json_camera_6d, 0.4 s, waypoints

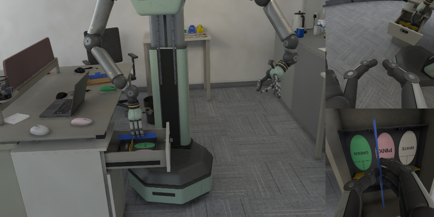R -132 137 1834, 13 96 25, -3 26 -97, 0, tips 0 -8 144, 23 7 147, 0 7 147, -23 7 146. L 501 -97 1713, -69 72 -13, -47 -30 83, 10, tips 0 15 145, 23 -102 129, 0 -12 147, -23 -101 131. Base. Camera 912, -6 -92 -38
{"right": {"position": [-0.132, 0.137, 1.834], "rotation": [0.991, -0.116, -0.066, -0.035, 0.256, -0.966], "gripper": 0.000, "thumb": [0.000, -0.008, 0.144], "index": [0.023, 0.007, 0.147], "middle": [0.000, 0.007, 0.147], "ring": [-0.023, 0.007, 0.146]}, "left": {"position": [0.501, -0.097, 1.713], "rotation": [-0.553, -0.630, -0.545, -0.473, -0.301, 0.828], "gripper": 0.010, "thumb": [0.000, 0.015, 0.145], "index": [0.023, -0.102, 0.129], "middle": [0.000, -0.012, 0.147], "ring": [-0.023, -0.101, 0.131]}, "base": [0.000, 0.000, 0.000]}

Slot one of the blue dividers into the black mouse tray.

{"right": {"position": [-0.135, 0.153, 1.848], "rotation": [0.989, -0.121, -0.085, -0.050, 0.266, -0.963], "gripper": 0.000, "thumb": [0.000, 0.014, 0.131], "index": [0.023, -0.008, 0.140], "middle": [0.000, -0.009, 0.139], "ring": [-0.023, -0.005, 0.140]}, "left": {"position": [0.501, -0.097, 1.713], "rotation": [-0.554, -0.630, -0.545, -0.473, -0.300, 0.828], "gripper": 0.010, "thumb": [0.000, 0.015, 0.145], "index": [0.023, -0.102, 0.129], "middle": [0.000, -0.013, 0.147], "ring": [-0.023, -0.103, 0.129]}, "base": [0.000, 0.000, 0.000]}
